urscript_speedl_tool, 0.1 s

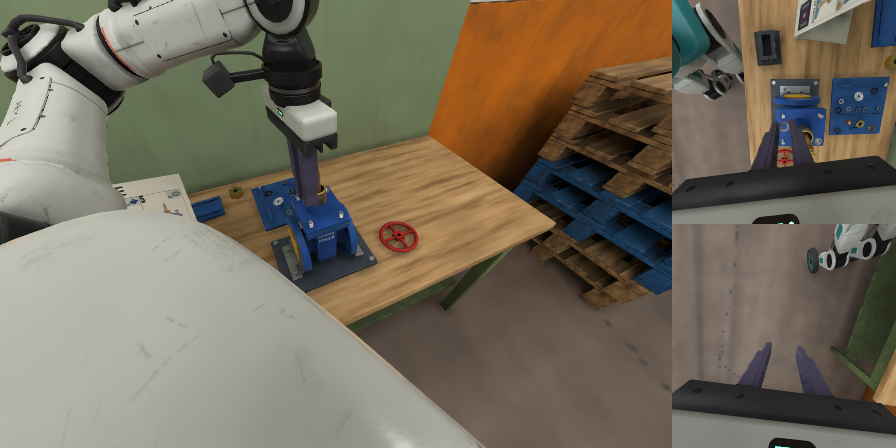R 650 203 -219, 0 100 0, -44 0 90, 45. L -53 273 312, -1 100 1, -54 -1 84, 19. Base. Head 40 49. Camera 1331, 0 75 66, 100 0 0

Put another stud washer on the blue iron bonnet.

speedl(in_tool([0.000, 0.000, 0.000, 0.00, 0.00, 0.00]), a=5) # right
rq_move(164) # right
speedl(in_tool([0.004, 0.001, 0.012, 0.00, 0.00, 0.00]), a=5) # left
rq_move(223) # left
set_base([0.000, 0.000, 0.00])
set_head([0.00, 0.00])
